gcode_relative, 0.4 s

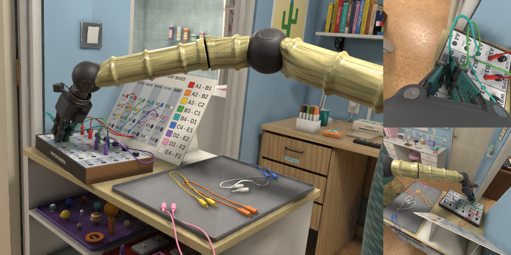R 1064 162 901, 58 7 -81, 7 -100 -4, 5. Base. Camera -20 678 1217, 69 -68 -23, -69 -72 8

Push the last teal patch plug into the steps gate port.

G91 G1 X0.8 Y0.0 Z-9.6 A0.2 B0.1 C0.0 S0.0
